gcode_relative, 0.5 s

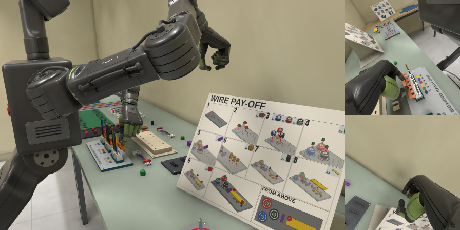R 503 -194 326, 0 0 -100, 100 0 0, 7, tips 17 31 107, 18 62 108, 7 44 74, -10 40 66, -21 39 60. L 261 52 76, -31 0 -95, 0 100 0, 7, tips 15 -30 124, 16 -60 125, 6 -46 63, -10 -43 56, -22 -41 51. Base. Camera 10 -964 424, 40 88 -24, 91 -42 -5

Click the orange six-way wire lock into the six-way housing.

T1 G91 G1 X0.0 Y0.0 Z0.0 A0.0 B0.0 C0.0 S7.4
T2 G91 G1 X-11.9 Y1.3 Z-2.4 A-0.1 B0.4 C1.3 S0.0
T2 M100 (thumb) 0.9 -0.6 -0.4
